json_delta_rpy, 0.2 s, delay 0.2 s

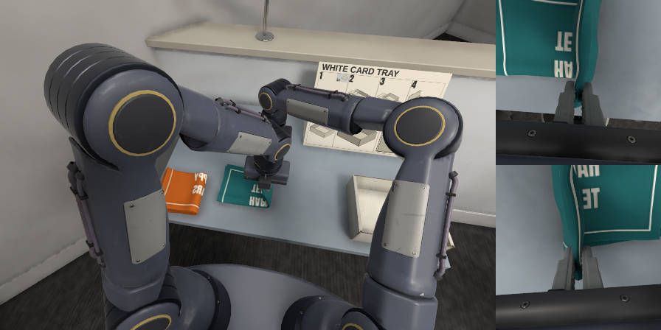R 500 31 111, -9 1 -100, -1 100 1, 8. L 391 28 112, 9 1 -100, 1 -100 -1, 8. Base. Camera 45 13 694, 58 11 -81, 18 -98 0

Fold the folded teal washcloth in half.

{"right": {"position": {"x": -0.1, "y": 25.0, "z": -6.8}, "rotation": {"roll": -2.1, "pitch": 0.2, "yaw": -0.1}, "grip": 0.04}, "left": {"position": {"x": -0.7, "y": 24.6, "z": -5.8}, "rotation": {"roll": -2.1, "pitch": 0.0, "yaw": 0.0}, "grip": 0.04}}
